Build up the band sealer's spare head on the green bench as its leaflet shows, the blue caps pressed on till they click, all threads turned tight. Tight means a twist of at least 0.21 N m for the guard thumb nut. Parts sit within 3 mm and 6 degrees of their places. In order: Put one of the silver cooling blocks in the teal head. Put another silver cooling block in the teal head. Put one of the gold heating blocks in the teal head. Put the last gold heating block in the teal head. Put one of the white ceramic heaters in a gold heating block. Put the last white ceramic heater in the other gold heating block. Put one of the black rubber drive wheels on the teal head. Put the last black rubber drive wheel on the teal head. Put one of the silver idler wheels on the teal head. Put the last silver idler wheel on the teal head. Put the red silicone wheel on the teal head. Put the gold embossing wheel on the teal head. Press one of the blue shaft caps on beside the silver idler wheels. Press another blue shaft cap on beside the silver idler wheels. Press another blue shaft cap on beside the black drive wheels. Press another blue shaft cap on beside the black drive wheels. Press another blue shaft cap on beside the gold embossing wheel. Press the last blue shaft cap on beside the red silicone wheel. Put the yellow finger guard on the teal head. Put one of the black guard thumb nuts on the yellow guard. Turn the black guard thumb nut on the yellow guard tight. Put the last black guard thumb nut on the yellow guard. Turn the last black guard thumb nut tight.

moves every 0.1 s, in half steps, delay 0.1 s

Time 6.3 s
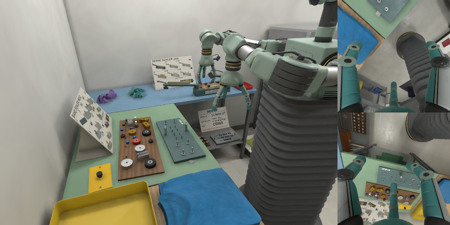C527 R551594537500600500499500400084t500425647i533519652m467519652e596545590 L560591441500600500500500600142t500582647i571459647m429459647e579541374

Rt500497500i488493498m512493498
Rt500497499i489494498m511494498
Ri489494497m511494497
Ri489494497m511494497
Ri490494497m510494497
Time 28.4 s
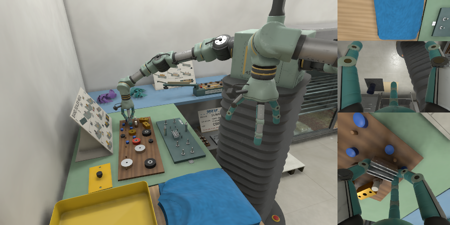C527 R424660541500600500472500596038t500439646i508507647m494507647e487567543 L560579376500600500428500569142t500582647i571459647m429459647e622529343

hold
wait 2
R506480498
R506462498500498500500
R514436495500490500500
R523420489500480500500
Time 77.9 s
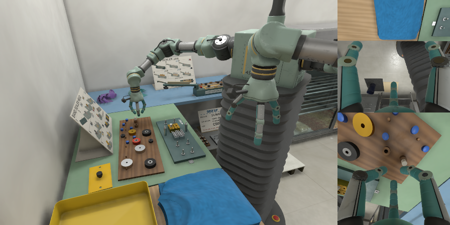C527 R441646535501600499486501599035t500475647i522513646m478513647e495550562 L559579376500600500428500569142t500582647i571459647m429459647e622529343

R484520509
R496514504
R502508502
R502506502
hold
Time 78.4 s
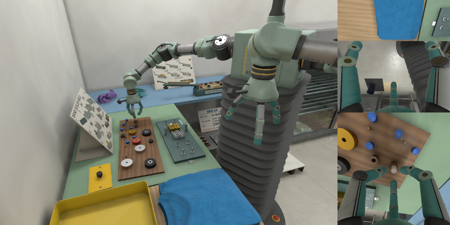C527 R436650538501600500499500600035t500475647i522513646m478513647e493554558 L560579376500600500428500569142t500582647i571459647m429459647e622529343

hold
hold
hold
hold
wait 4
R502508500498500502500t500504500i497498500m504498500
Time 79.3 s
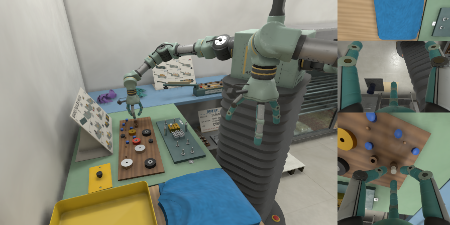C527 R436651538500600500499500600035t500475647i522513646m478513647e492555558 L560579376500600500428500569142t500582647i571459647m429459647e622529343

R502518498t500505500i496498500m505497500
R504524498t500505500i496498500m505497500
R504522498t500505500i496498500m505497499
R504514500t500505500i496498500m505497499
Rt500505500i496498500m505497500
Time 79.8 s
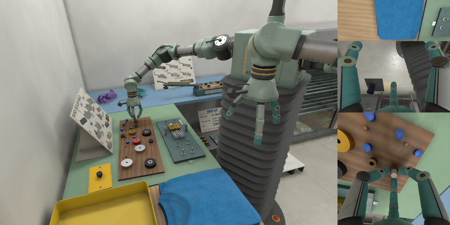C527 R436655538500600499499501600023t500481647i517510647m483510647e492556557 L560579376500600500428500569142t500582647i571459647m429459647e622529343

Rt500505500i496497500m504497500
Rt500505500i496497500m504498500
Rt500505500i496497500m505497500
Rt500501500i498499500m501500500
Rt500504498i494497497m506496497
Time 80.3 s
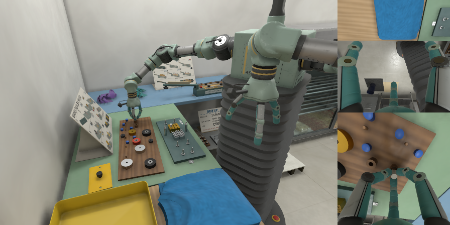C527 R436656538500600499499501600012t500487647i513508647m488507647e492557556 L560579376500600500428500569142t500582647i571459647m429459647e622529343

Rt500509495i488494493m512493492
R502496500t500513493i484491490m516491490
R502482500i485492491
R506466500t500511494m514492491
R518450495
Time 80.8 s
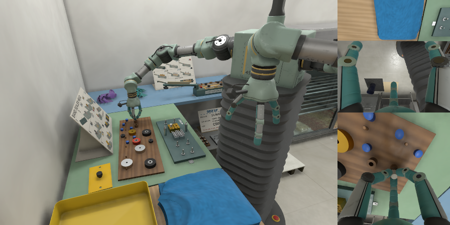C527 R435655537500600499499501600009t500488646i512507646m489506646e492557556 L559579376500600500428500569142t500582647i571459647m429459647e622529343

R539444486500502500500
R578444468500508500500
R616448453500518500500
R647456440502528502500
R666462430502538502500
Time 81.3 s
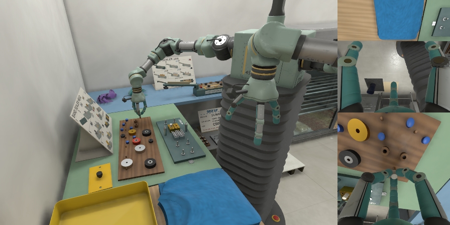C527 R445646534499600500502500600009t500488646i512507646m489506646e496548564 L559579376500600500428500569142t500582647i571459647m429459647e622529343

R678470426500544500500e532466536
R682476424500546500500e521480523
R680486424500548500500e509498510
R674492428500548500500e494512494
R657504435500548500500e481526481
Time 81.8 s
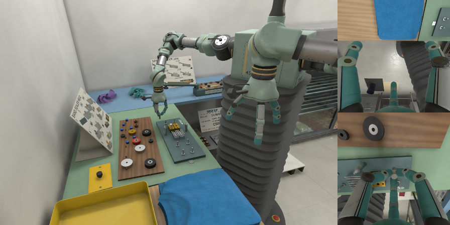C527 R482641518498600502532499595009t500488646i512507646m489506646e503541571 L560578376500600500428500569142t500582647i571459647m429459647e621529343

R633512444500544500500e474538471
R594520461500536500500
R561524477500524498500
R531522488
R516516495
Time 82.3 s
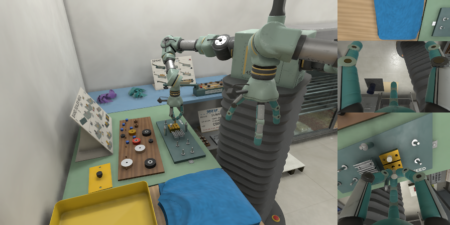C527 R503644509499600502555499584009t500488646i512507646m489506646e499546567 L560579376500600500428500569142t500582647i571459647m429459647e621529343

R506510500
R504506500
hold
R502500500
hold
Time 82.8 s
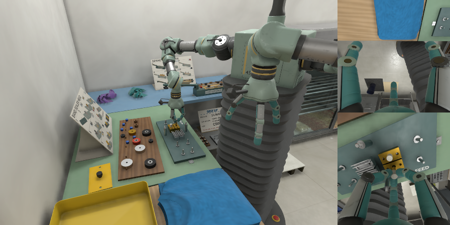C527 R504647509499600502556499583009t500488646i512507646m489506646e498548566 L560579376500600500428500569142t500582647i571459647m429459647e621529343

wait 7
R504498500
R502500500
R502504500
R502506500
R502508500
R504508500
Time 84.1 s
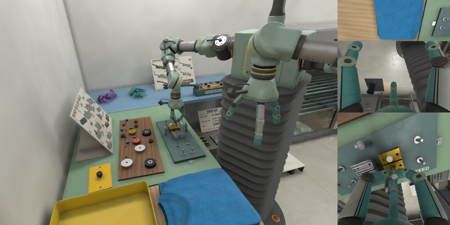C527 R504647509499600502556498583009t500488646i512507646m489506646e498549565 L560579376500600500428500569142t500582647i571459647m429459647e621529343

R504508500
R504510500
R502512500
R502512500
R502512500
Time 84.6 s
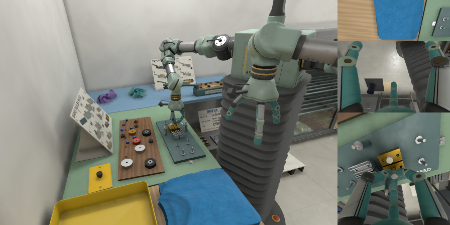C527 R504650509499600502556499583009t500488646i512507646m489506646e497550564 L560579376500600500428500569142t500582647i571459647m429459647e621529343

R502512500
R504514500
R504514500
R504512500500500502500
hold
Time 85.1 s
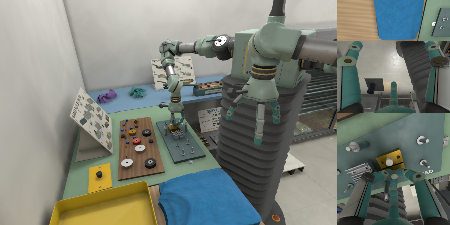C527 R504653509499600502556498583009t500488646i512507646m489506646e496552563 L560579376500600500428500569142t500582647i571459647m429459647e621529343

R502502500
Ri486491491m513491492
hold
hold
R502498500t500506497i492495496m508495496
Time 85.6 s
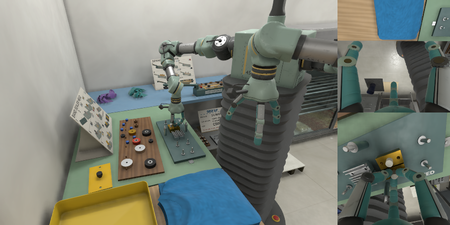C527 R504654509499600502556499583009t500488646i512507646m489506646e496553563 L560579376500600500428500569142t500582647i571459647m429459647e621529343

R502492500t500501500i499500500m501500500
R502480500500502502500t500499500i501501500m499501500
R500466500t500498500i502501500m498501500
R488452497500504502500t500496499i503502499m497502499
R468444494500510500500t500492500i506503500m493504500
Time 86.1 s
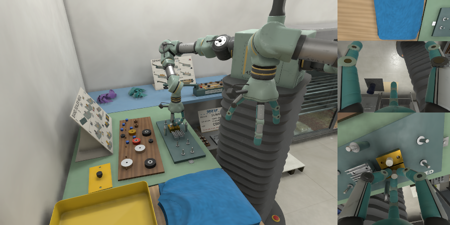C527 R503653509498600502556499583013t500487647i514508647m488507647e496551564 L559579376500600500428500569142t500582647i571459647m429459647e621529343

R429452488498526500500t500484500i513507500m486508500
R389464482498542500500t500478500i519511500m481511500
R354480476498554500500t500476500i521513500m478512500
R336490471498562500500t500483500i515509500
R338502471498564500500i509505500
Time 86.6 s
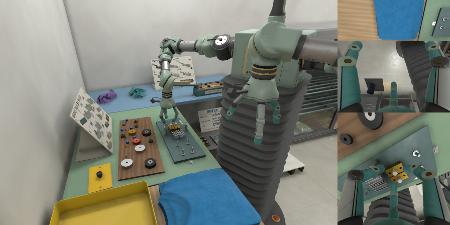C527 R488644507498600502571500571055t500464646i531518646m470518646e497548564 L560578376500600500428500569142t500582647i571459647m429459647e621529343

R350514474496566500500
R385534480496566500500e465540442
R419550487496562502500t500499500m499501500e471538448
R456554493498548502500
R480546497500534502500
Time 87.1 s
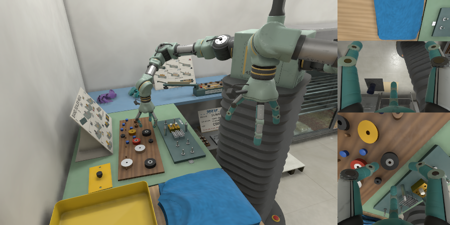C527 R462648502500600501593499537075t500455646i540523646m461522646e491555555 L559579376500600500428500569142t500582647i571459647m429459647e621529343

R496532500500518502500
R502518500
R502510500
R502506500
hold
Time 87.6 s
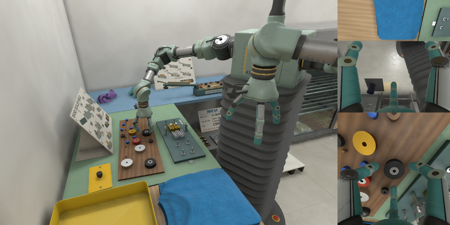C527 R457656501500600500598500519076t500454646i540523646m460523646e489558552 L560579376500600500428500569142t500582647i571459647m429459647e622529343

hold
hold
hold
R504510500t500505500i496498500m504498500
R504522500
R504528502t500505500i496498500
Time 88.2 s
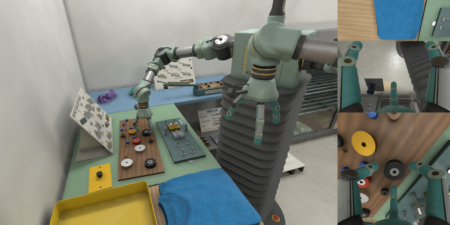C527 R457657501499600500598501519075t500455647i539523646m461523646e489559551 L560579376500600500428500569142t500582647i571459647m429459647e621529343

R504524500t500505500i496498500m504498500
R504516502t500505500i496498500m504497500
R504506500500500500500t500505500i496498500
Rt500505500i496497500m504497500
Rt500505500i496497500m504498500
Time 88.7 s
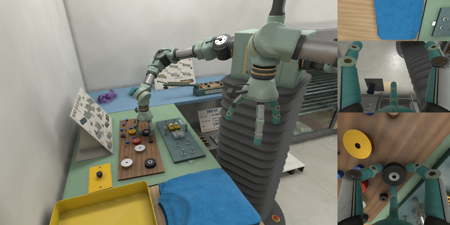C527 R458662501500600500598500519060t500463647i533519647m466519646e489561550 L559579376500600500428500569142t500582647i571459647m429459647e621529343

Rt500505500i496497500m504498500
Rt500499500i496498500m504498500
Rt500499500i496498500m504498500
Ri500501500m504498500
Rt500507498i493496498m506497498
Rt500516495i482490493m516491493
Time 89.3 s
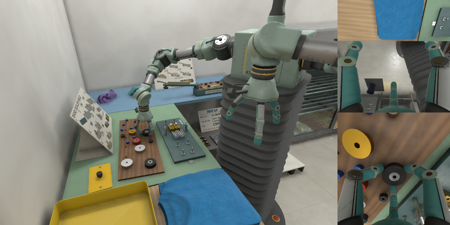C527 R458662501500600500598500519051t500466647i530517647m472516647e489561550 L560579376500600500428500569142t500582647i571459647m429459647e621529343

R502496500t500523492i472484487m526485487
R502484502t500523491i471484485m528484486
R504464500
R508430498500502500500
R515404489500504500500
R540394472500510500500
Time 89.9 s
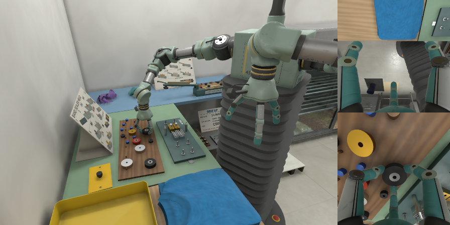C527 R458658501500600500598500518047t500469646i528516646m473516646e489559551 L559579376500600500428500569142t500582647i571459647m429459647e621529343

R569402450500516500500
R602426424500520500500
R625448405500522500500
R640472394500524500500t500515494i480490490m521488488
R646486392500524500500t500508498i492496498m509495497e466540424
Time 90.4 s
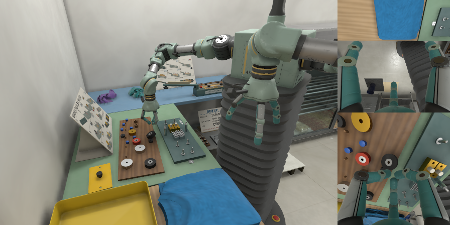C527 R469642493499600500600501510009t500485640i510505638m490506639e490555553 L560578376500600500428500569142t500582647i571459647m429459647e622529343

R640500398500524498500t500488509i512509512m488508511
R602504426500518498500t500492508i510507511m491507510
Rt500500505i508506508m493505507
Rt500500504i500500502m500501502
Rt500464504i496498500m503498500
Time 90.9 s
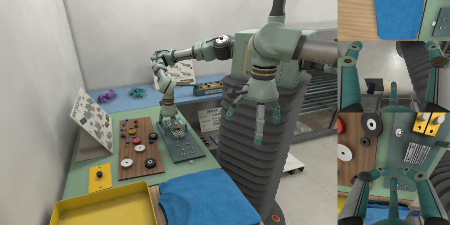C527 R494640473500600500600500494017t500483647i514508646m486508646e484562540 L560579376500600500428500569142t500582647i571459647m429459647e621529343

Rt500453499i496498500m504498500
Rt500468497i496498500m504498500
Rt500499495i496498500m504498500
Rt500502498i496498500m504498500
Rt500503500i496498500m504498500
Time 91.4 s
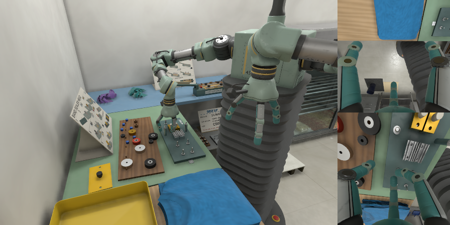C527 R495641473500600500600500494036t500445647i510506646m490506646e484563539 L560578376500600500428500569142t500582647i571459647m429459647e621529343

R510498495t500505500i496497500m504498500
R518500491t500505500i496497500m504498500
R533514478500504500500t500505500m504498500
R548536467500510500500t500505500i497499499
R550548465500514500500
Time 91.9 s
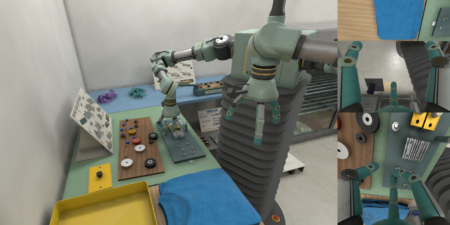C527 R497641471500600500600500493024t500455646i507503648m493503647e484564538 L560579376500600500428500569142t500582647i571459647m429459647e621529343

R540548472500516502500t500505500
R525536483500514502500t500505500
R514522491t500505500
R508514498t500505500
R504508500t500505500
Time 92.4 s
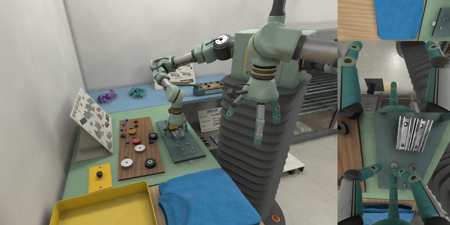C527 R504650466500600500599500485018t500462647i507503648m494503648e484572531 L560579376500600500428500569142t500582647i571459647m429459647e621529343

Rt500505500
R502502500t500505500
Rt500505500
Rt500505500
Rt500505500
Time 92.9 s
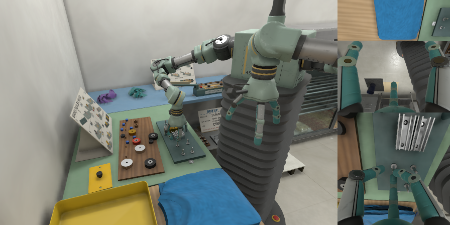C527 R504651466500600500599500484014t500469647i507503648m494503648e484573530 L560579376500600500428500569142t500582647i571459647m429459647e621529343

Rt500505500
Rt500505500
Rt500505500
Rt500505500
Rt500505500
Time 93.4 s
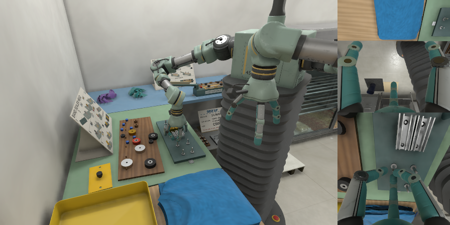C527 R504651466500600500599500484009t500477647i507503648m494503648e484573530 L560579376500600500428500569142t500582647i571459647m429459647e621529343

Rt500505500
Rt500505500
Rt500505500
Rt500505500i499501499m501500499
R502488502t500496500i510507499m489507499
